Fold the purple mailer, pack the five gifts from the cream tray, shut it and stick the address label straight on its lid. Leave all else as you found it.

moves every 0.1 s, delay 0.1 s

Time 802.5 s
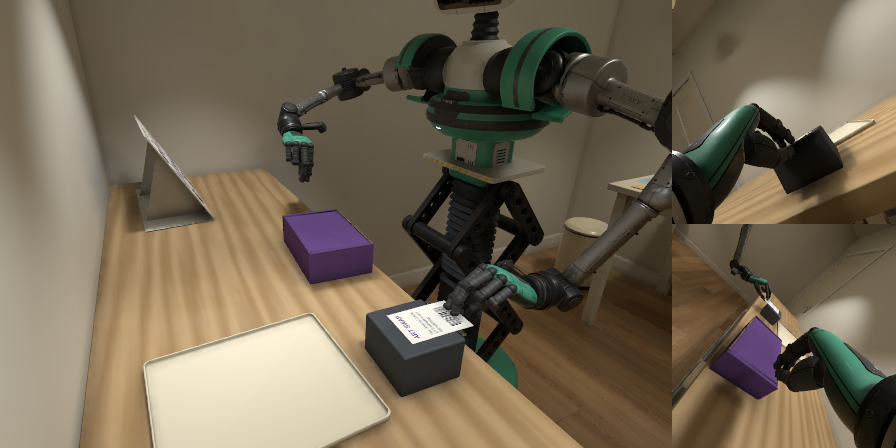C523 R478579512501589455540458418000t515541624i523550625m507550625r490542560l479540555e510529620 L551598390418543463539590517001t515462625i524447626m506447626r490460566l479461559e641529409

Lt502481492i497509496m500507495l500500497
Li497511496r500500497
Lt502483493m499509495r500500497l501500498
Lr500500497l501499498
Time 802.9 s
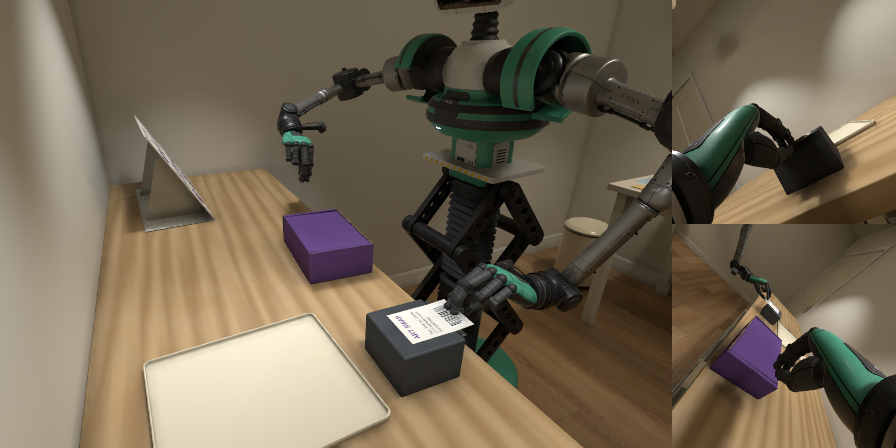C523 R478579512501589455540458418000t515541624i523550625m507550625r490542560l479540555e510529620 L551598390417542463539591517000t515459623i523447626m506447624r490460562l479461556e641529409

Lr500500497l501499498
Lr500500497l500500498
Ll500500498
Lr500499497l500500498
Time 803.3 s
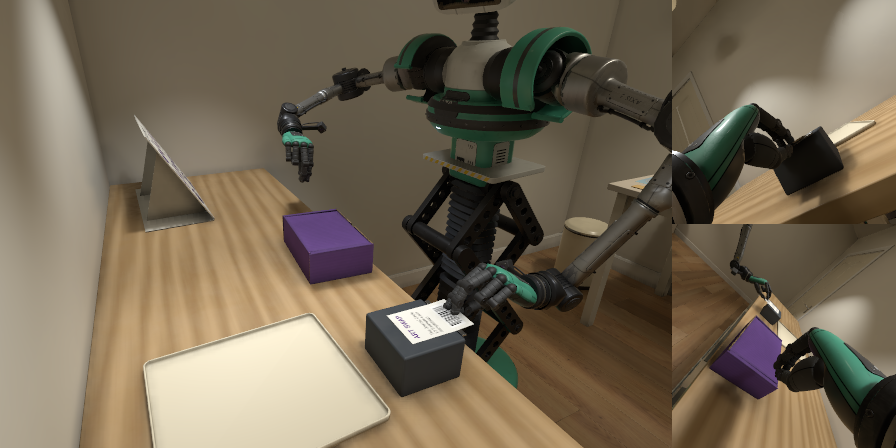C523 R478579512501589455540458418000t515541624i523550625m507550625r490542560l479540555e510529620 L551598390417542463539591517000t515459623i523447626m506447624r490460559l479460554e641529409

hold
hold
L503498501m500508496r499499499l500499499
L507492503
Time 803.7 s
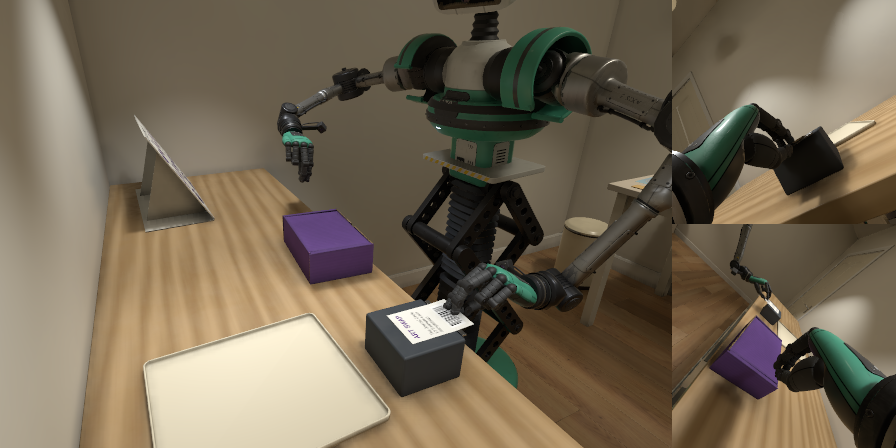C523 R478579512501589455540458418000t515541624i523550625m507550625r490542560l479540555e510529620 L551598390417542463539591517000t515459623i523447626m506447624r490459557l479460552e642528409

L511487505
L514484506t502485494r500499499l500499499
L513481506
L512480505
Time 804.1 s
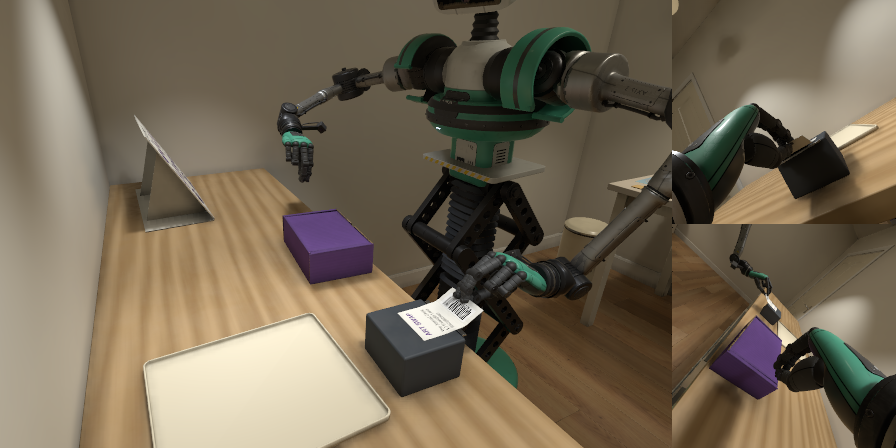C523 R478579512501589455540458418000t515541624i523550625m507550625r490542560l479540555e510529620 L556591392418543463539590517000t515458623i523448625m507448624r490458556l478458551e645520409

L511479505
L511477505
L512475505
L512474505e509476507
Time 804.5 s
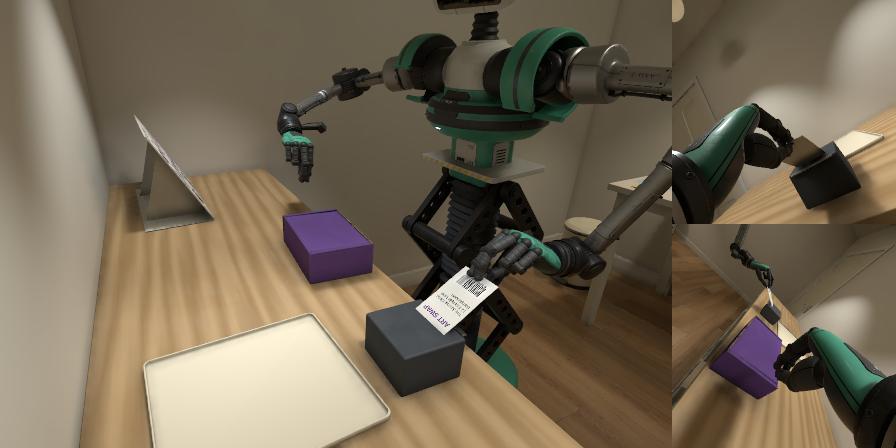C523 R478579512501589455540458418000t515541624i523550625m507550625r490542560l479540555e510529620 L561581394418543463540590517000t515458623i523448625m507448624r490458556l478458551e647509410

L510472505
L507468503
L504475502
L501488501
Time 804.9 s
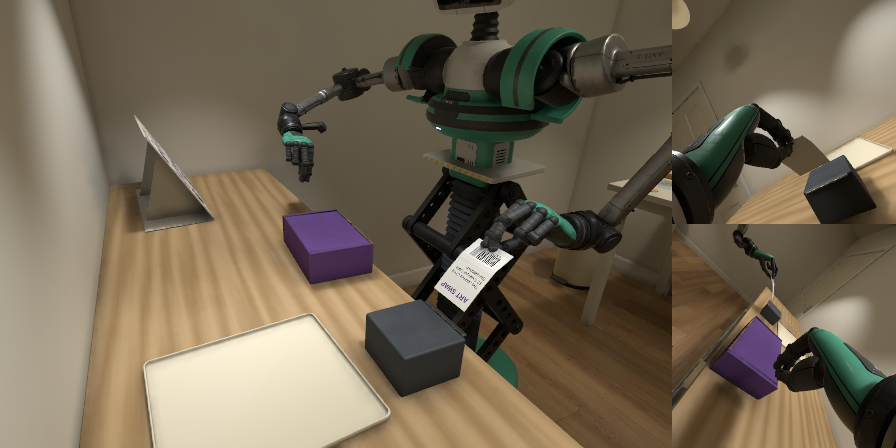C523 R478579512501589455540458418000t515541624i523550625m507550625r490542560l479540555e510529620 L565570396418543463540590517000t515458623i523448625m507448624r490458556l478458551e651498414

hold
hold
L497500502
L483500514500501501500
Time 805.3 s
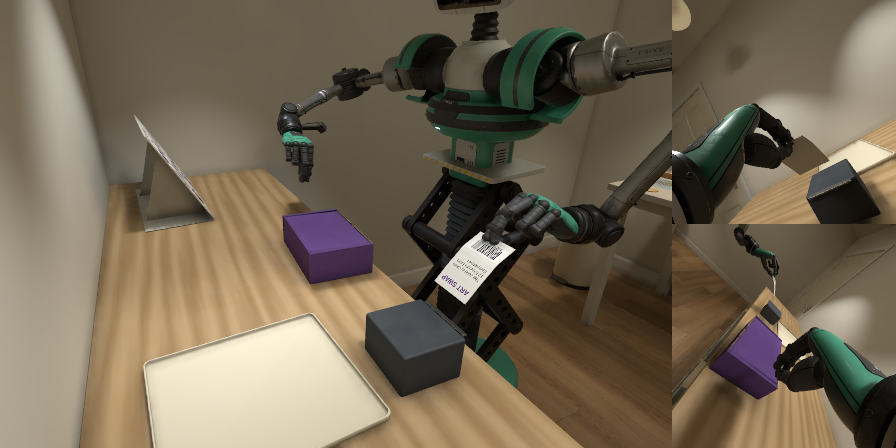C523 R478579512501589455540458418000t515541624i523550625m507550625r490542560l479540555e510529620 L563569397417543463539590517000t515458623i523448625m507448624r490458556l478458551e651497414

L467501527
L459502532499502500500
L458502534
L460502535500502500500
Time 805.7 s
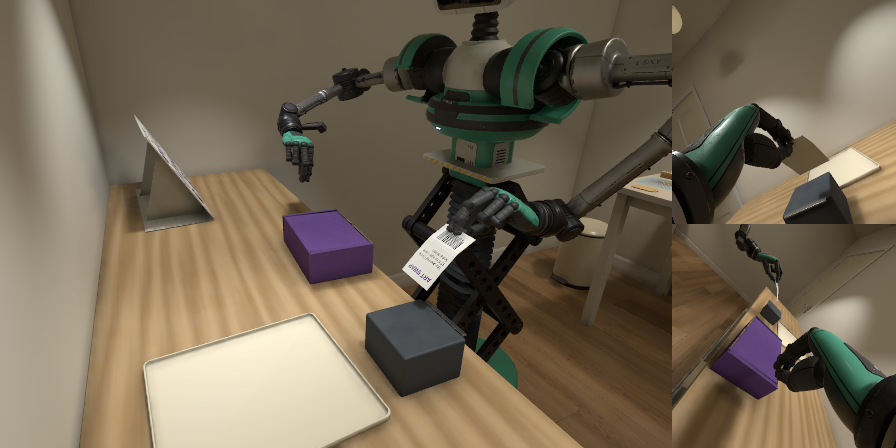C523 R478579512501589455540458418000t515541624i523550625m507550625r490542560l479540555e510529620 L548570409417542465539591516000t515458623i523448625m507448624r490458556l478458551e648508410

L462501536500502500500
L465501539
L468501542500501500500
L470501544
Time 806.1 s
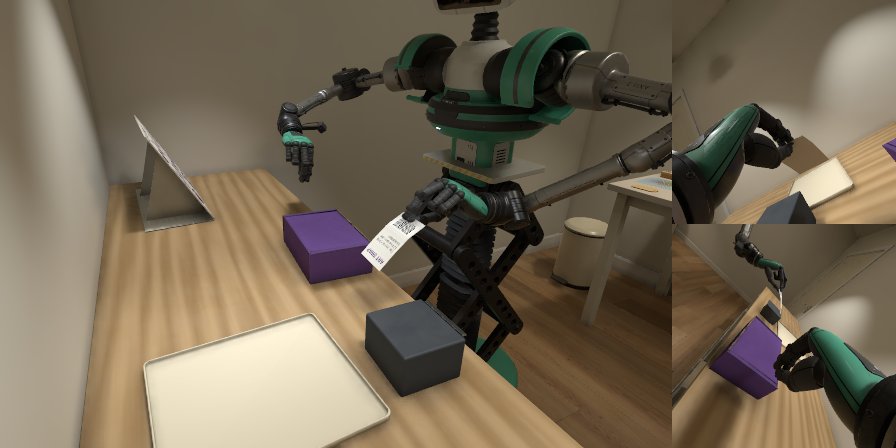C523 R478579512501589455540458418000t515541624i523550625m507550625r490542560l479540555e510529620 L531571428416543466540590516000t515458623i523448625m507448624r490458556l478458551e641525408

L472501545500501501500
L474501546
L475502547e469544509
L475502547e466543513
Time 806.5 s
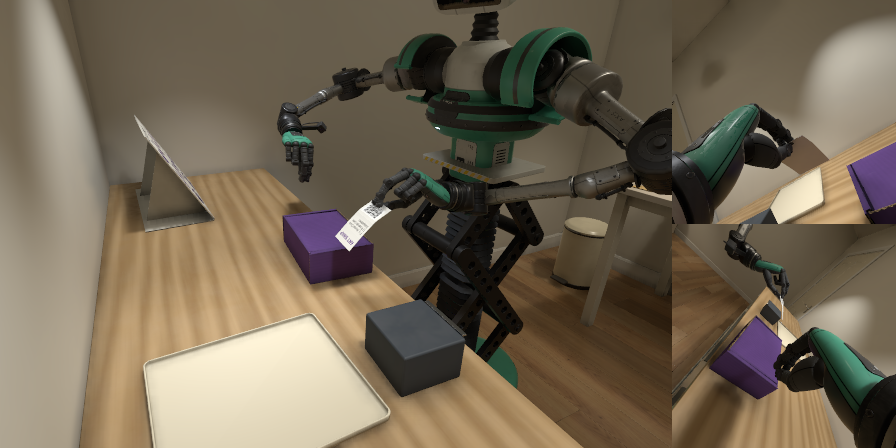C523 R478579512501589455540458418000t515541624i523550625m507550625r490542560l479540555e510529620 L521572446416542466539591516000t515458623i523448625m507448624r490458556l478458551e629545410

L474501547e465542518
L474501547e465540523
L475501547e464536526
L477503545
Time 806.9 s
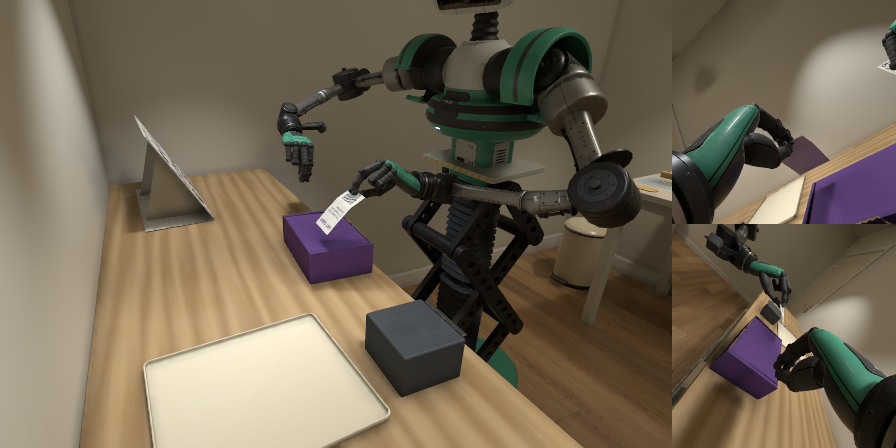C523 R478579512501589455540458418000t515541624i523550625m507550625r490542560l479540555e510529620 L508573468416543466540590516000t515458623i523448625m507448624r490458556l478458551e614563420

L478506542
L483511535
L489514528
L495510516500501500500
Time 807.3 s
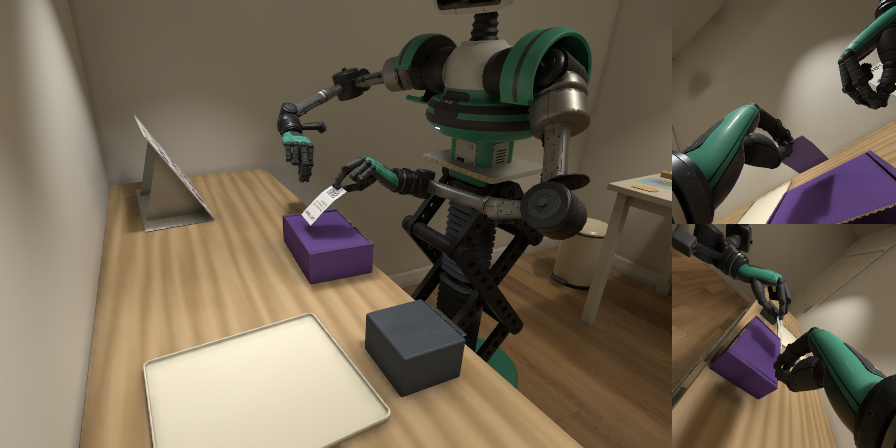C523 R478579512501589455540458418000t515541624i523550625m507550625r490542560l479540555e510529620 L502577481416543466540590516000t515458623i523448625m507448624r490458556l478458551e603573433

L499504505
hold
L500500499
hold
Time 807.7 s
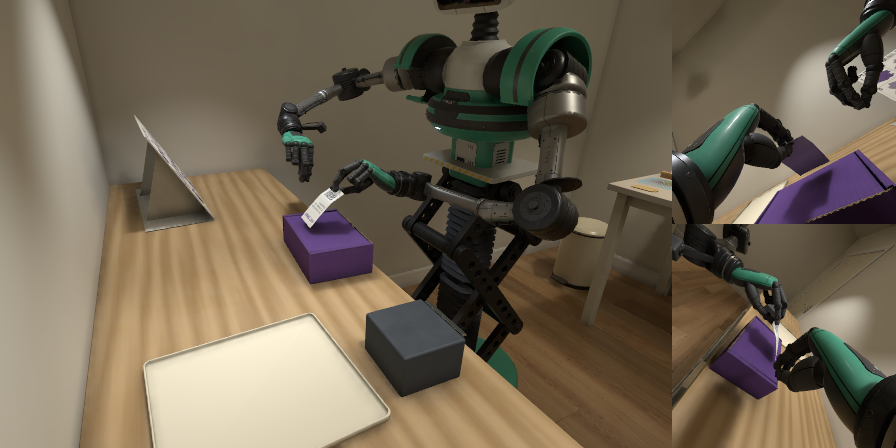C523 R478579512501589455540458418000t515541624i523550625m507550625r490542560l479540555e510529620 L501578483416543467540590515000t515458623i523448625m507448624r490458556l478458551e603573433

hold
R500504492 L500503500
R499508483 L500508500500499500500e497500501
R499510479 L501511500t502486495m498508496r500499500
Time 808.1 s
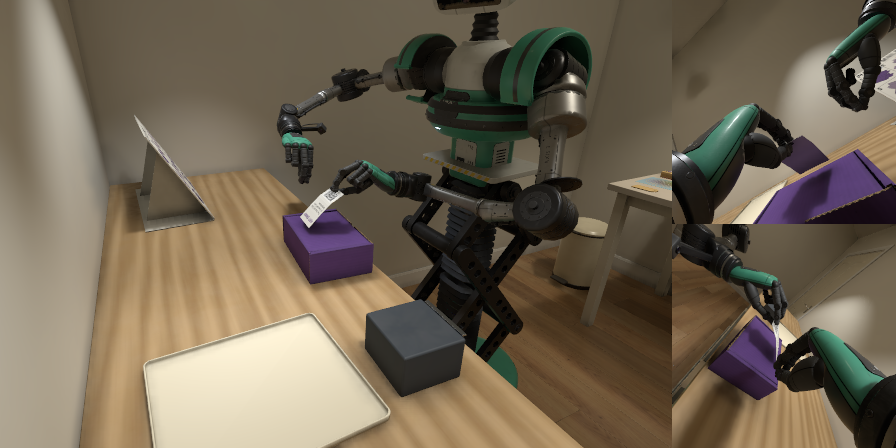C523 R478581507501589455540458418000t515541624i523550625m507550625r490542560l479540555e508530617 L501580483416543466540590516000t515458623i523448625m507448624r490458556l478458551e602573434

R499509480 L501511500
R501509481 L503513501
R502508481500500501500 L504514502t503486494m500506497
R502508481 L505515502
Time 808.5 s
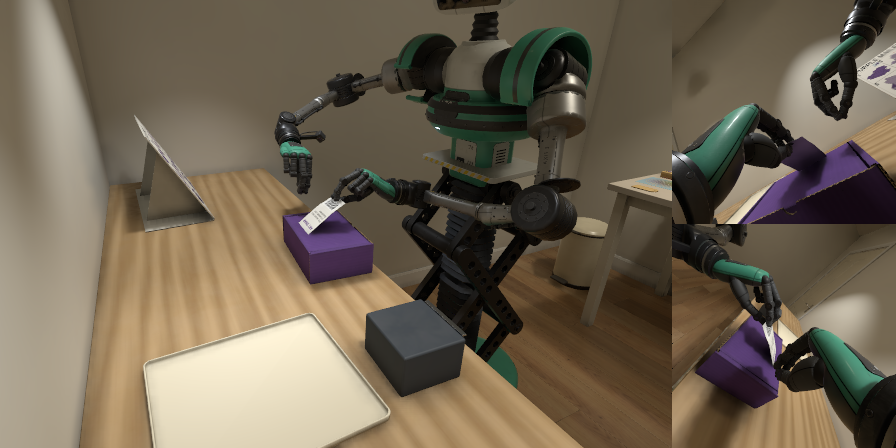C523 R478585500501589455540458418000t515541624i523550625m507550625r490542560l479540555e505534611 L502585483416543466540590516000t515459623i523448625m505448624r490457556l478458551e603574435

R502509481 L505516502
R503510482500500500500 L504518502
R504510485 L504517502
R503506491 L503510501
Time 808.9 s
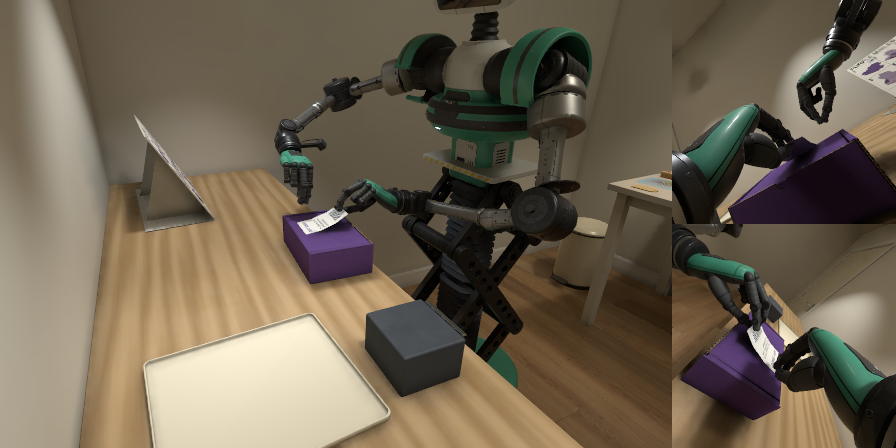C523 R479590491501589455540459418000t515541624i523550625m507550625r490542560l479540555e502537605 L504593484416543466540590516000t515459623i523448625m505448624r490457556l478458551e604576437

hold
R500499500
R500499500
R501499498
